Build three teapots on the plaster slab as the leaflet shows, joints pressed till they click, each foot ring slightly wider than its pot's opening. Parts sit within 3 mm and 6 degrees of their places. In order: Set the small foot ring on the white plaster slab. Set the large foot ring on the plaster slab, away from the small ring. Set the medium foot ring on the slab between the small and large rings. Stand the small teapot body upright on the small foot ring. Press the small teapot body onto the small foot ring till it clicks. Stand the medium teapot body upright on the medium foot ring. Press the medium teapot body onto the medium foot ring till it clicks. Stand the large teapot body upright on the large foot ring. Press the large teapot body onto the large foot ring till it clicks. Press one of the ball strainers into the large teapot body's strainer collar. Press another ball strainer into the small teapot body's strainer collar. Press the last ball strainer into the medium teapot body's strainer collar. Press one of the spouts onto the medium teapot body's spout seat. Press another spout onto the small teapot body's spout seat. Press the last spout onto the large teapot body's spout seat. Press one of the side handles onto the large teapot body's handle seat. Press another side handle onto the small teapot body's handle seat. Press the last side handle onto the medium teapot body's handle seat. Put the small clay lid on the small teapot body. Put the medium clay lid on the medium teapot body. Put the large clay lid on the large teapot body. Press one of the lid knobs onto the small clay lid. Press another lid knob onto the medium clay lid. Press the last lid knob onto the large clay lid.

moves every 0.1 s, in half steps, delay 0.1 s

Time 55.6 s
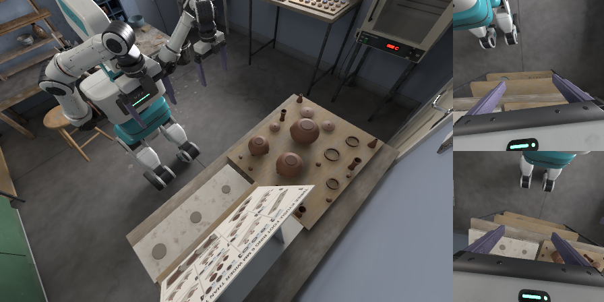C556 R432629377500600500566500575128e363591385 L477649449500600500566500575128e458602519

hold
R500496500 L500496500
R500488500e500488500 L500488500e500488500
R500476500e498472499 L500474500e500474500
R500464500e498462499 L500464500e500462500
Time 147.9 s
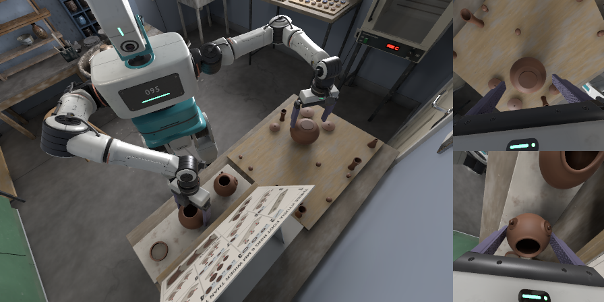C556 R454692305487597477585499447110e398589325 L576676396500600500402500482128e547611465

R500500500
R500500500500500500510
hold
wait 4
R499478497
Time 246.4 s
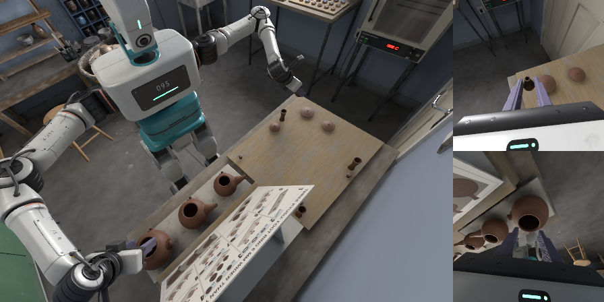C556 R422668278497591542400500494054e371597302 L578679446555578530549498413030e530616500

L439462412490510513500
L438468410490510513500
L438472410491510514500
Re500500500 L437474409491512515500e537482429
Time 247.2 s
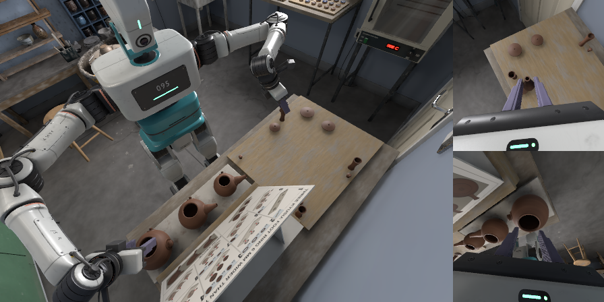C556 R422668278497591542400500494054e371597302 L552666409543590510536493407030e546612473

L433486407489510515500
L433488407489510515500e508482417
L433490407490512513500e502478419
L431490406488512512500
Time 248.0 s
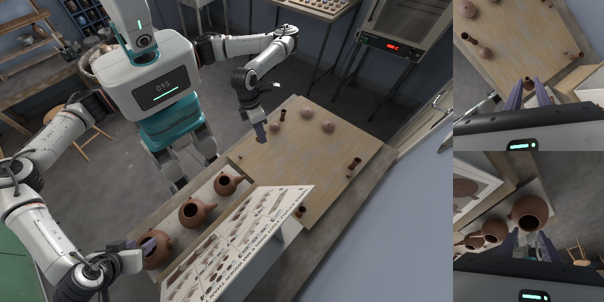C556 R422668278497591542400500494054e371597302 L521661365523597489523484404030e548606436

L430498408487510514500
L430498408489510515500
L430502410490512513500e471500434
L430504410488512512500
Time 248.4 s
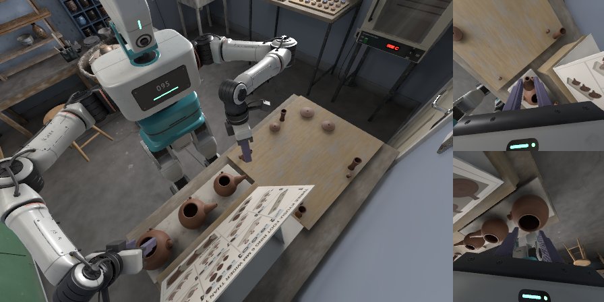C556 R422668278497591542400500494054e371597302 L505660345512597481517479404030e543607419

L430504410487510514500
L430506410487510514500
L430508410488510512500
L427510411488510512500
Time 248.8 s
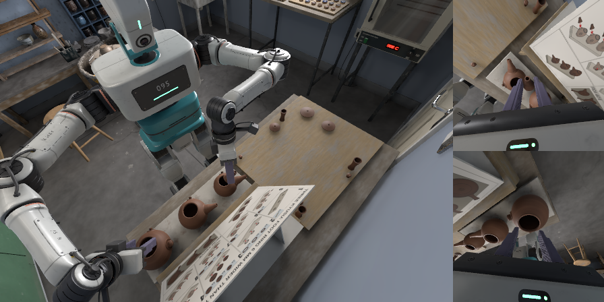C556 R422668278497591542400500494054e371597302 L490662325501596472512473405030e535608405

R500510500501500498500 L426512413488512512500
R503522499 L428514413487512514500
R501522498 L428518413487510514500
R501516498 L427522415488510512500
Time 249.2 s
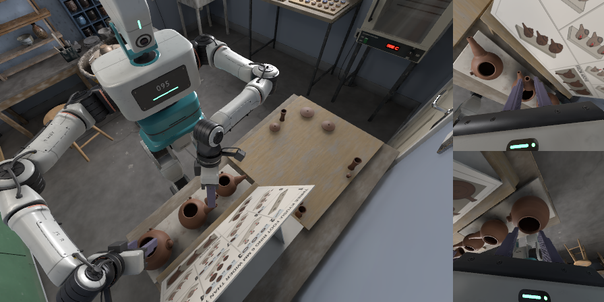C556 R422671278498591542400500494054e371599302 L473664306489593465507466406030e524612392

R500514500 L425528419488510512500
R499512502 L424534422488510512500
R500514500 L425544430487510514500
R500516500 L428550438488510512500
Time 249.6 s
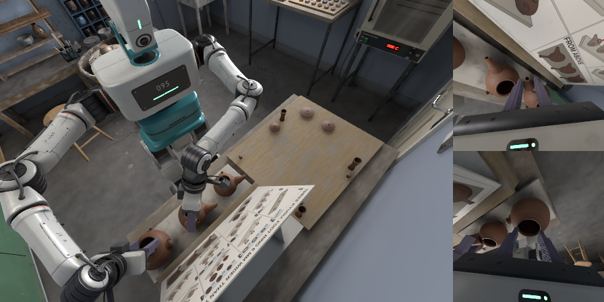C556 R422673278498591542400500494054e371600302 L456671288477589460503459409030e510619382

R500518500 L444550454491508509500
L463542471492506507500
L484526488
hold
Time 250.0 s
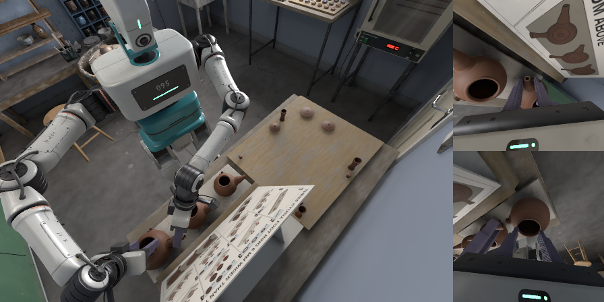C556 R422673278498591542400500494054e371600302 L445680280469584456501454411030e499626377

hold
hold
L502502496
hold
R499520502 L497504496
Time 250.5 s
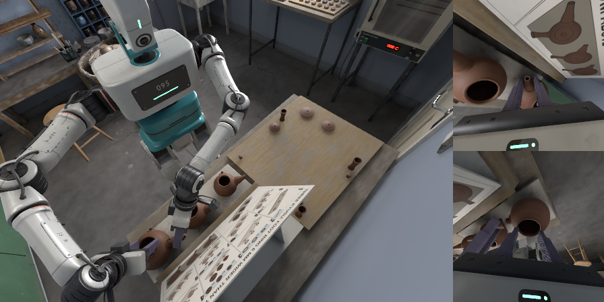C556 R422673278498591542400500494054e371600302 L445681280469584456501454411030e499627377

R496526503 L495508496
R496530505502500501500 L492512494
R496536505 L487510494
R493538506 L485508493
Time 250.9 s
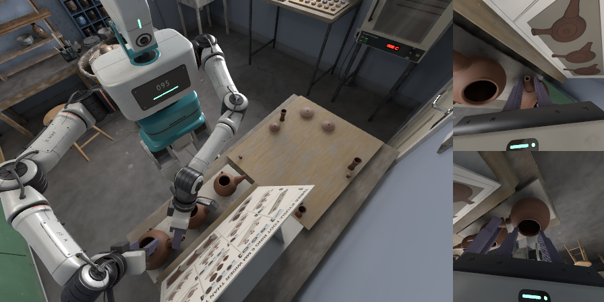C556 R422673278498591542400500494054e371600302 L444682280469584456501454411030e498628377

L487508494
R496538505501500503500 L490510493
L487508494
L485508495500502500500
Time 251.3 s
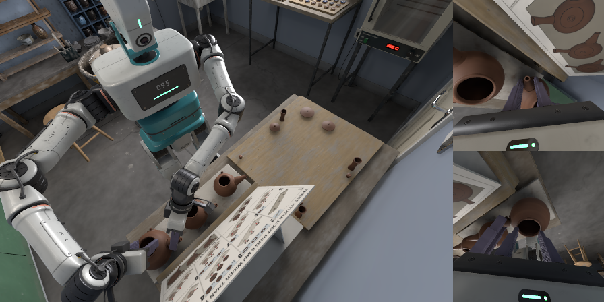C556 R422673278497591541400500494054e371600302 L441683279469584455501453412030e496628376

R499538506 L478512494501504503500
R501538507503500499500 L472514494
R506536507 L468516494
R507536508 L465516495
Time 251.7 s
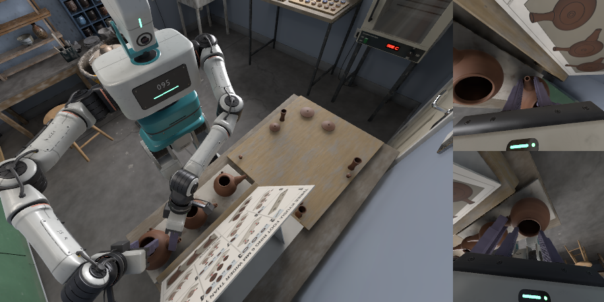C556 R422673278498591540400500495054e371600302 L441683279469584455501453412029e494628376

L465516495
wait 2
R503536508 L472514494
R499538506504498500500 L480510495499502502500
R497538505 L488506497
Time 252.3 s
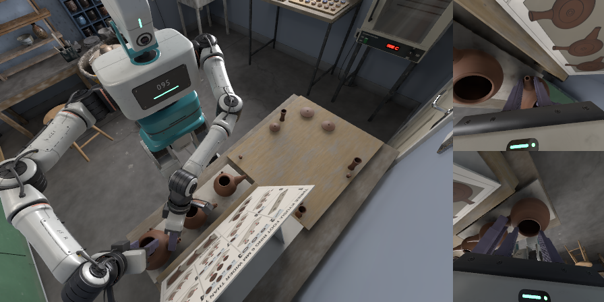C556 R422673278498592540400500495054e371600302 L441683279469584455501453412029e494628376

R495538506 L497504496502500501500
R493538506 L504502497502500501500
R493538506504498502500 L506500496
L508500497
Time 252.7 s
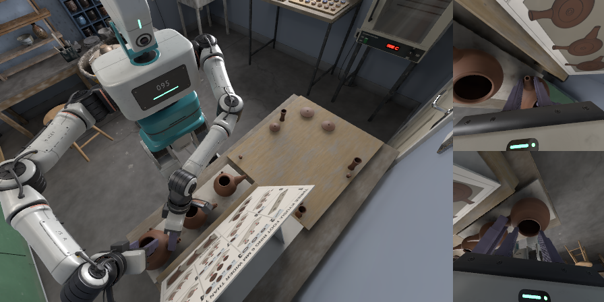C556 R422673278498591541400500495054e370600302 L440683279470584455501453412029e494628376

hold
hold
R496522503 L504500497
R499508502503498499500 L502502496500500500513
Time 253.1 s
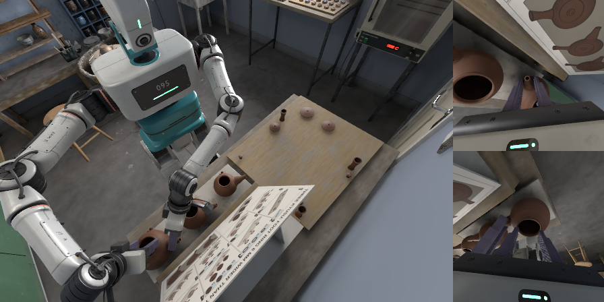C556 R422673278498591541400500494054e371600302 L440683279469584455501453412029e495628376

R500506500
hold
hold
hold
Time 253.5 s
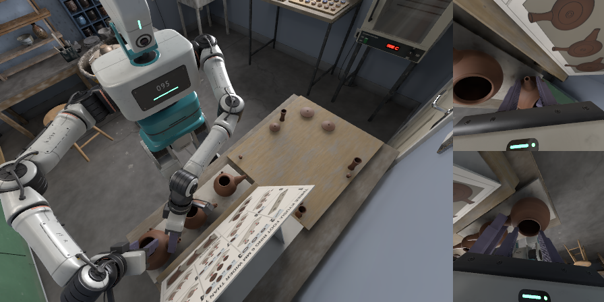C556 R422673278498591542400500494054e371600302 L441683279469584455501453412042e495628376

hold
hold
R500506500500500500500
L498504499
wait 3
L509492504
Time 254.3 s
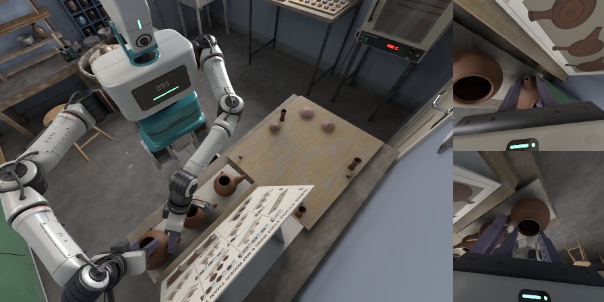C556 R422673278497591542400500494054e371600302 L440684279469584455501453412042e495628376

L517480510
L528470515
L536462521500502500504
L548452538504510500500
